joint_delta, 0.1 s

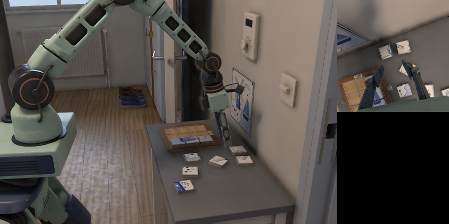R joints -25 43 -11 94 9 31 9, 607 165 78, 23 3 -97, 4 -100 -2, 64. Torso joints 364. Base. Camera 348 -938 631, 5 92 -38, 100 -6 -2

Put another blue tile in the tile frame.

R554553509408505561473500 B500500500
